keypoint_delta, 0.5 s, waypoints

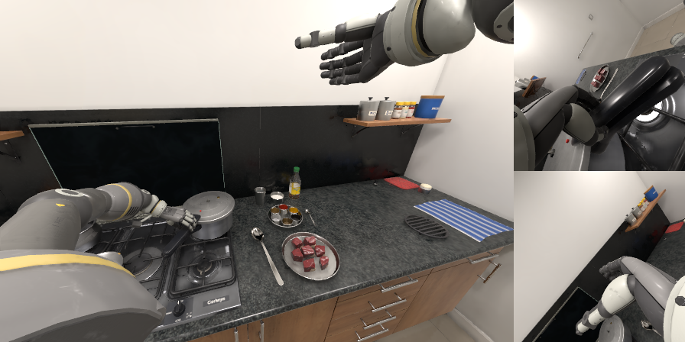R 90 -58 310, -79 7 61, 62 7 78, 81, tips 13 -10 103, 18 89 104, 3 90 105, -11 90 102, -24 88 86. L -297 505 542, 23 95 19, -97 21 12, 34, tips 9 -25 102, 17 -71 106, 4 -73 106, -10 -78 102, -23 -69 92. Camera 664, 0 41 91, 100 0 0

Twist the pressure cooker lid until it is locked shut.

R499500501499501499499501499 L495503500517496497488501502t517480492i498510499m499517496r499505500l500500500
